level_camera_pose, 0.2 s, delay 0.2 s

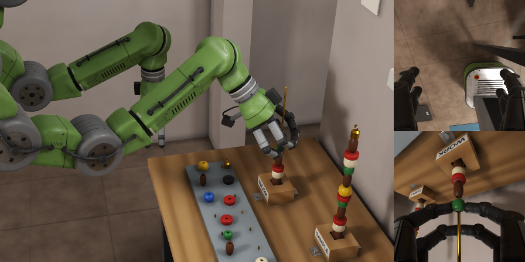R 202 710 1036, 63 76 -18, 27 0 96, 13, tips 18 -15 130, 18 14 131, -18 7 128, -18 -4 127. L -108 839 1318, 0 100 0, 3 0 -100, 126, tips 18 74 147, 18 -74 147, -18 -74 147, -18 74 147. Base. Camera 843, 0 54 84, 100 0 0
R550677509563576482527500596013t500500500i500500500m500500500r500500500 L473710580500600500503500400126t500500500i500500500m500500500r500500500 B500500500

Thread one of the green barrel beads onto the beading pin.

R550679509563576482527500596000t500509495i500486492m500494496r500506496
